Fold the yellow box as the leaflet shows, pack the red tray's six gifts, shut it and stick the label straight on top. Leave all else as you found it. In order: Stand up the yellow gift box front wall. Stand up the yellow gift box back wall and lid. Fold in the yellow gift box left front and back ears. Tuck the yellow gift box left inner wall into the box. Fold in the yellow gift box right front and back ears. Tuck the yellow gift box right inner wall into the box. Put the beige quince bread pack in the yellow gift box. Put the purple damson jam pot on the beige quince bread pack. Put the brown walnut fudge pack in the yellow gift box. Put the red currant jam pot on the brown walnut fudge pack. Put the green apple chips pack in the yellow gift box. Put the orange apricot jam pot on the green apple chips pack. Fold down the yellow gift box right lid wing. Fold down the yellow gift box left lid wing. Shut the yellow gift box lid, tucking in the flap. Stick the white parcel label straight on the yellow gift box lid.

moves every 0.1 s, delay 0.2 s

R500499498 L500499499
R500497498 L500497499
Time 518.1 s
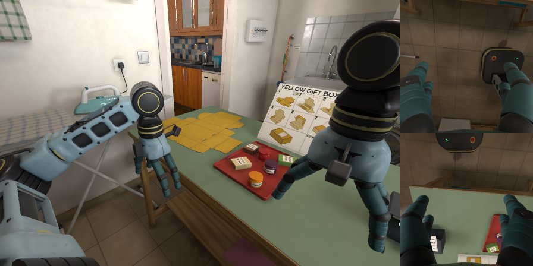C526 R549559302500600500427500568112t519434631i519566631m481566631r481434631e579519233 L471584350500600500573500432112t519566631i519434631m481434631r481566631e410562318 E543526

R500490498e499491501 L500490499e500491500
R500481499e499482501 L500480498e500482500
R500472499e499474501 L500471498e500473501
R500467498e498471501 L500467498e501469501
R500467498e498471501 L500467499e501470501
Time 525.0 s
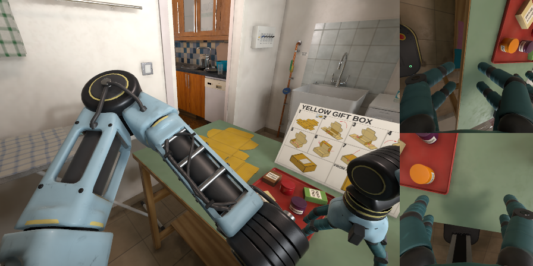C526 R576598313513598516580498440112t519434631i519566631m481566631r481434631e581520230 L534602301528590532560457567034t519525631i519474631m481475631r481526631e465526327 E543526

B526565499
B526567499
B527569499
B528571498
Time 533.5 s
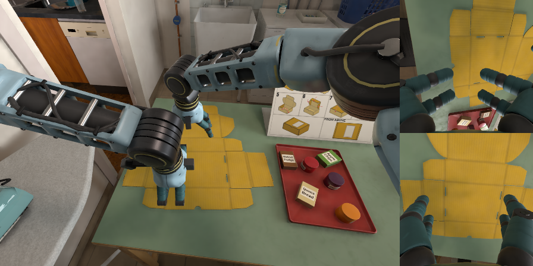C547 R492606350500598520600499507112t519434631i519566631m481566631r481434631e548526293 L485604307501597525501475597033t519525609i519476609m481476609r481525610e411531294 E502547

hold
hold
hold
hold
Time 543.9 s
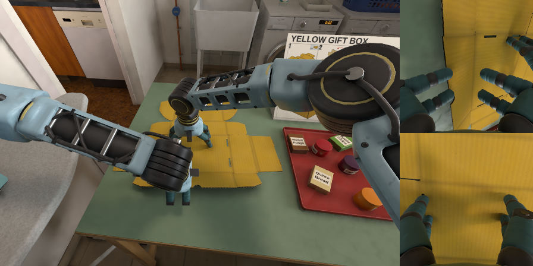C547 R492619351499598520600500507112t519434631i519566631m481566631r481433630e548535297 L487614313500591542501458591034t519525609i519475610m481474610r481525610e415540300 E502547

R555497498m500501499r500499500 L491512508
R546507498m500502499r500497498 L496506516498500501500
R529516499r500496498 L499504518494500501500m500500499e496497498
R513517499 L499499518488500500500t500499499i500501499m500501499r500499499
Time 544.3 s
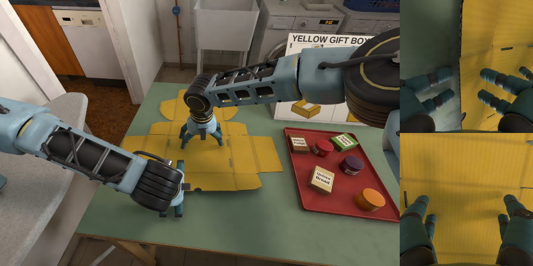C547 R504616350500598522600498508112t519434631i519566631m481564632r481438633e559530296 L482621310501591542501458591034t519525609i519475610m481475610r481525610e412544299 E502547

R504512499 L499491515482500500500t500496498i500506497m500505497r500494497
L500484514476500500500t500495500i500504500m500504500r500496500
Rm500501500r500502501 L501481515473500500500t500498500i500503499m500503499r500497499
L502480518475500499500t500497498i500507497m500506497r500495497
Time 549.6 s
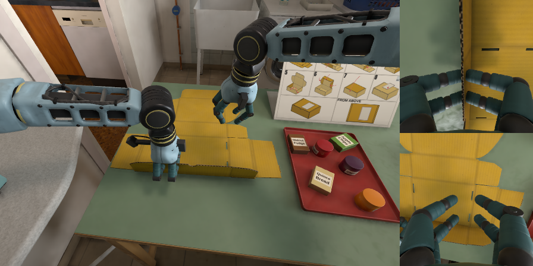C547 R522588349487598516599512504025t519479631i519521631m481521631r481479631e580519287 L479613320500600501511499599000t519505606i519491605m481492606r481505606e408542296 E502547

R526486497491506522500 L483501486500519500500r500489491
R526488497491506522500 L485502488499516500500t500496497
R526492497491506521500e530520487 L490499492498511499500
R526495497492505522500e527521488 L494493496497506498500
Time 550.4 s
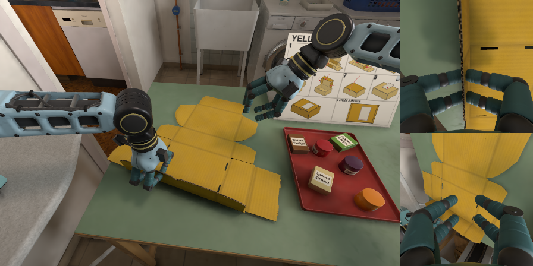C547 R537582347444582503581556486025t519479631i519521631m481521631r481479631e604531278 L471611314503600496539502592000t519505606i519491605m481492606r481505606e398543290 E502547

R525510496491506522500e519537490 L493469508489500490500e493498493
R525511497492505522500e516537490 L492470509489500490500
R525512496492505522500e513535491 L492474509490500491500
R524511497492505520500e510532491 L493480507492500493500
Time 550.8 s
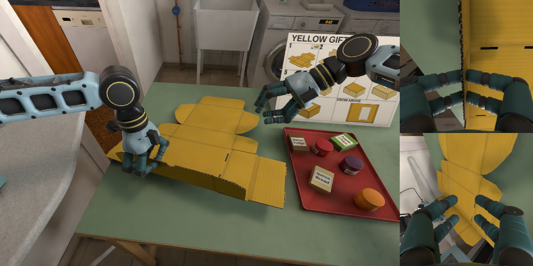C547 R545583346425567500565572475025t519479631i519521631m481521631r481479631e611541274 L469602316512598485540509591000t519505606i519491605m481492606r481505606e396542287 E502547

R517508497494504515500e506523494 L495487504
Re503515497 L498494501497500498500
hold
L499499499
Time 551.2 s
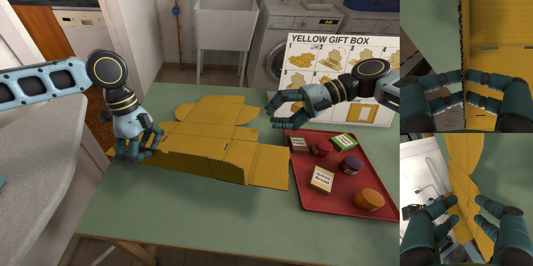C547 R552586345413550500547581466025t519479631i519521631m481521631r481479631e615551271 L467595318519595477541514590000t519505606i519491604m481492606r481505606e394542286 E502547

hold
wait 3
R498500498
hold
hold
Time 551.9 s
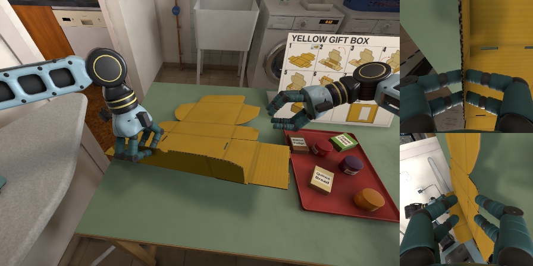C547 R552587345413548500546582465025t519479631i519521631m481521631r481479631e615553270 L467595318519595476541514590000t519505606i519491604m481492606r481505606e394542286 E502547

hold
R499499499
Lt500497498i500507495m500512489r500489490
hold
R496507500500499501500
R491521503501498502500e493515509 Le501500501
R486533505502497503500e489525514
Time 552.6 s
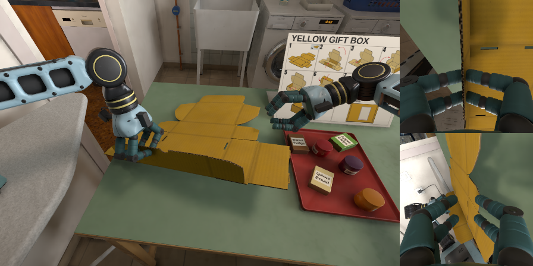C547 R551587345413548500546582465025t519479631i519521631m481521631r481479631e615553270 L467595318519595476540514590000t519505606i519491604m481492606r481505606e394542286 E502547

R483539507502498503500e487532514
R479534507502498503500e486532512
R476524507e486526511
R473515508501500503500t500502499i500497499m500497499r500503499e485522512
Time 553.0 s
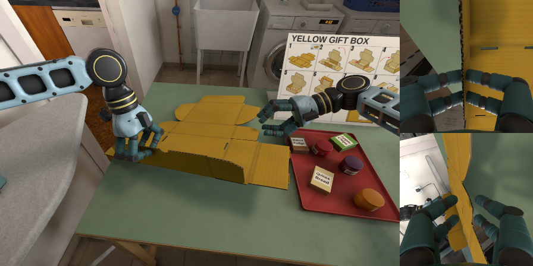C547 R547597347411546498544584468025t519479631i519521631m481521631r481479631e613559273 L467595318519595476540514590000t519505606i519491604m481492606r481505606e394542286 E502547

R470510510502500504500t500507498i500491497m500490497r500509497e483521512
R469509511503501506500t500505500i500496500m500495500r500504500e482521513
R468509511503501507500t500501501i500500501m500500501r500500501e480524512
R471508510503501508500t500503499i500494499m500495499r500506499e480524510
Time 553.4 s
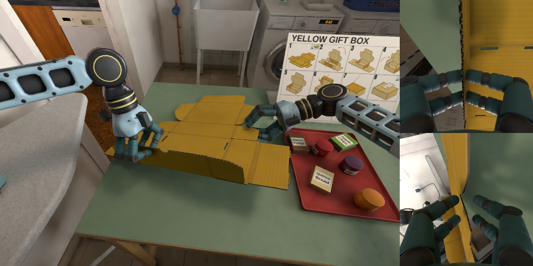C547 R539602350410543497541586470017t519483630i519516630m481516630r481484630e608567277 L467595318519595476540514590000t519505606i519491604m481492606r481505606e394542286 E502547

R476507508504501508500t500503500i500497501m500497501r500503501e483523506
R483505505504501508500t500504501i500497501m500496501r500503501
R490503502503500506500t500503501i500498501m500497501r500502501
R495501501502500504500t500504500i500496500m500496500r500504500
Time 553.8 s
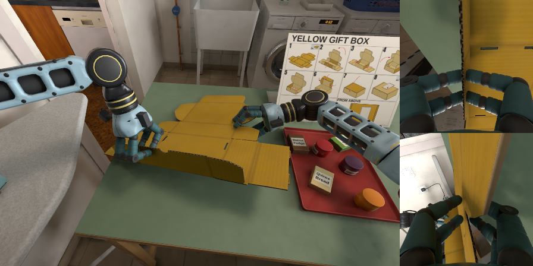C547 R530604354406535499534590473010t519486630i519513630m481513630r481487630e603574280 L467595318519595476541514590000t519505606i519491604m481492606r481505606e394542286 E502547

Rt500506500i500495500m500495500r500505500
Ri500495500m500495500r500505500
Rt500500499i500496500m500499500r500504500
Rt500499499i500495500m500500499r500504500
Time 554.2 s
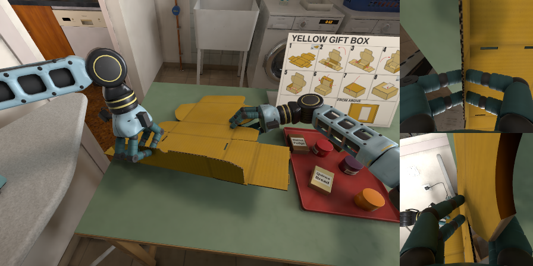C547 R528605354405531500530592475002t519491631i519509631m481509631r481491631e600577281 L467595318519595476540514590000t519505606i519491604m481492606r481505606e394542286 E502547

Rt500510496i500489495m500486494r500511495
Rt500518492i500478487m500475486r500522487 Lt500497499i500506496m500512488r500488489
Rt500522489i500471480m500469480r500529480
hold
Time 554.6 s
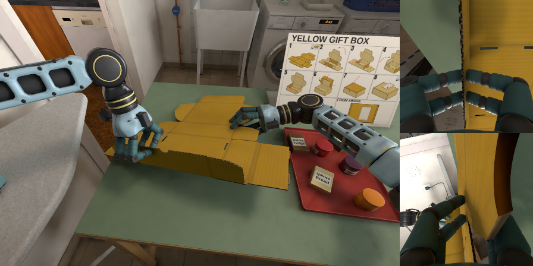C547 R528605354405531500530592475000t519492631i519507631m481508631r481493631e600577281 L467595318519595476540514590000t519505606i519491604m481492606r481505606e394542286 E502547

hold
Rr500527482
R501499499
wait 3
R503496498501501503500
R504493498501502505500
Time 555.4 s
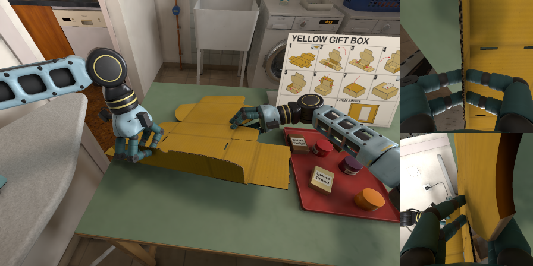C547 R528605354405531500530592475000t519494630i519506631m481507631r481494630e601577281 L467595318519595476540514590000t519505606i519491605m481492606r481505606e394542286 E502547

R505491498502502507500e502510493
R505490498503502508500e501512493
R504493498506501506500e499513494 L501502498500500500500
R503496498510499502500e497512496 L501505497502500501500
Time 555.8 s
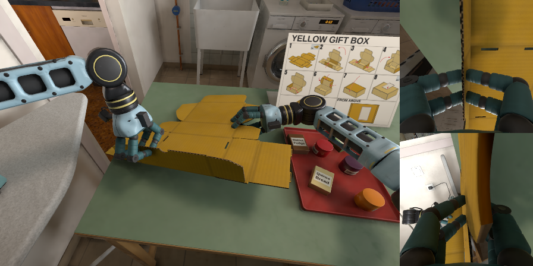C547 R529603354404527502525594476000t519494630i519506631m481507631r481494630e602578279 L467595318520595476541514590000t519505607i519491605m481492606r481505606e394542286 E502547

R502501497518496499500 L503511494504500503500
R502504495526494498500 L504516492506500505500
R501507492534494497500 L506521491508500507500
R501509490541493496500 L507525490510500509500t500497498i500505496m500510491r500491492
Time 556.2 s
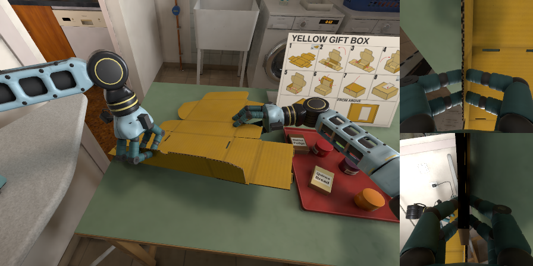C547 R530602354403523504522596485000t519494630i519507631m481506631r481494631e602582277 L468597318519596478541513590000t519505607i519491605m481492606r481505606e394542286 E502547

R501511486545494494500 L507528490511500510500t500499499i500502499m500504497r500497497
R500512483547494493500 L507529491511500510500t500501500i500499500m500499500r500501500
R498510480547495492500t500518489m500473482 L506526492510500508500t500503500i500497500m500497500r500503500
R497507478546496491500e517505473 L504522494509499507500t500505500i500495500m500496499r500505500
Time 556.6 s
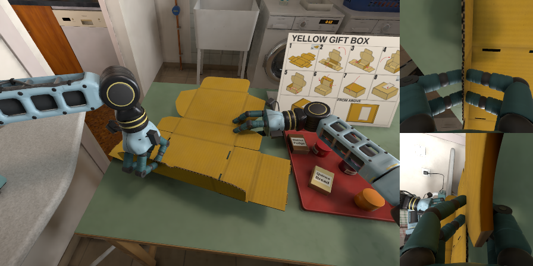C547 R530605352403525508526593525000t519495630i519508631m481505630r481492631e603585273 L469604315510599488540507591000t519506607i519491605m481491607r481505606e396542288 E502547

R495503478544497489500t500516491 L503516497t500516501i500484504m500485501r500518502
R493498477541497488500 L503511500504500503500t500508502i500490503m500490501r500509502
R492494477539498486500 L503506503t500514504i500485507m500481504r500515504
R491492477537498486500 L501503505502500501500t500520513i500478520m500468516r500522516
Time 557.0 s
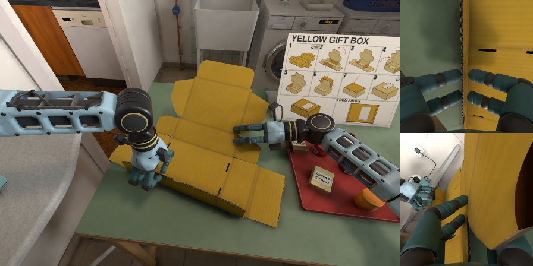C547 R529608346406528518533566567000t519496629i519509631m481505630r481492631e609587264 L471612314501600498539502592012t519513607i519485607m481485608r481512607e399543290 E502547

R490493477536499485500 L491501510t500529521i500471522m500464521r500529523e496498497
R490494477535499485500 L478500515500500500500t500538518i500463516m500466517r500540519e489499491
R490496477535499485500 L464499520499500498500t500526510m500483509r500528510e478501482
R489498476535499485500 L454499523498501496500m500490502r500516502
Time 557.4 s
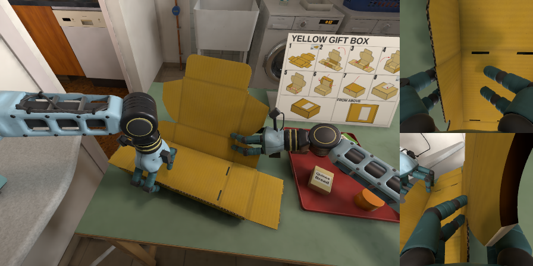C547 R527606339410533530539528588000t519496630i519509631m481505630r481492631e614585256 L471614316500600500539500592060t519537622i519461625m481455623r481535622e400543292 E502547

R489502476535499485500 L446499524498501494500t500506499i500495499r500508499
R489505476535499485500 L441499524497501493500
R490508477534499485500 L438495524497499492500
R490511479532499485500 L439490525496497490500t500501500m500499500
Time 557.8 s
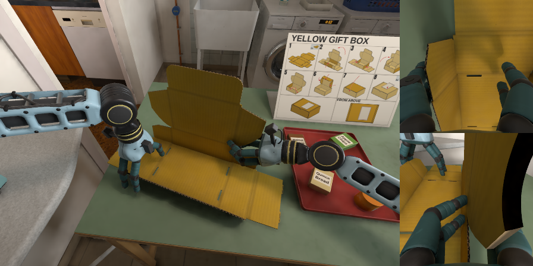C547 R524605333416534543541486590000t519496630i519509631m481505630r481492631e619581250 L458614323504600498540501592112t519563632i519434632m481435631r481563632e392544285 E502547

R491514481531499486500 L449480528494490489500
R491515484529499487500 L461472532490481487500e497497495
R493517487527500488500 L474468536485469487500e507492508
R495516489524500489500r500530479 L483468537481459488500
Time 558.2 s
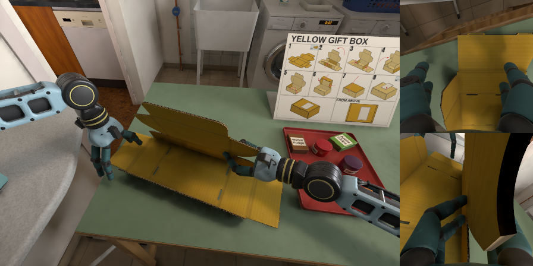C547 R521607326421529554535448578000t519496630i519509631m481505630r481492631e621580246 L440611332515599493537501593112t519566631i519434631m481434631r481566631e384548277 E502547

R497514491519501491500 L493475534477450491500
R499511494513501493500 L500483528474444494500
R500508498507501495500 L503491519471441498500
R501505500502501497500 L502496510469440502500e509500510
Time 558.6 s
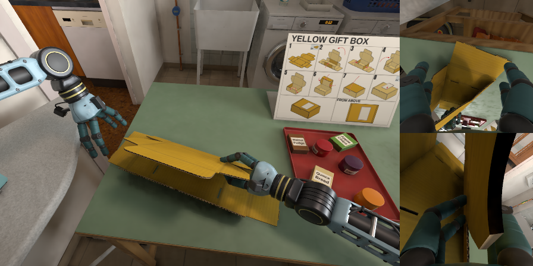C547 R519610322424521561527424560000t519496630i519508631m481506631r481493630e618589238 L433601343533593484499517599112t519566631i519434631m481434631r481566631e388546280 E502547

R502503502496501500500 L501498504469440506500e505497505
R503500504491501503500 L500499501469440510500e503493502
R504496508483501506500 L500499500469440513500
R506492512476501509500 L501500499468440514500
